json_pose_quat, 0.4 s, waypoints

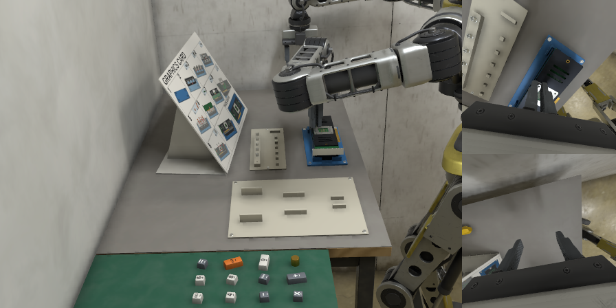R 560 -214 121, 0 0 -100, -88 -48 0, 67. L 383 70 65, 1 0 -100, -69 -72 0, 7. Base. Camera -186 1391 722, 48 -75 -46, -86 -51 -7
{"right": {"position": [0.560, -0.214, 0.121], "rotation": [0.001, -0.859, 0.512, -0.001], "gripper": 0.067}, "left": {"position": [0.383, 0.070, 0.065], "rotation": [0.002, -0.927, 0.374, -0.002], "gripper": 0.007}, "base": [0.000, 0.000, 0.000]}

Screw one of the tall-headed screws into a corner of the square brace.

{"right": {"rotation": [0.002, -0.859, 0.512, 0.000]}, "left": {"rotation": [0.005, -0.677, 0.736, -0.001], "gripper": 0.000}}
